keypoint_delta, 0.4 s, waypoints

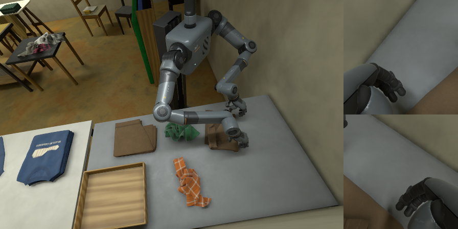R 297 922 400, -16 99 2, 98 16 -10, 50, tips 17 14 123, 27 80 125, 6 80 124, -16 80 121. L 340 917 604, -13 99 4, -96 -14 23, 50, tips 17 -14 123, 27 -80 124, 6 -80 124, -16 -80 121. Base. Camera 999, -9 82 56, 99 10 0

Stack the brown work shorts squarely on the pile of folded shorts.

R512533501497498498488500500t500500500i500500500m500500500r500500500 L507535501497498495489501504t500500500i500500500m500500500r500500500 B500500500
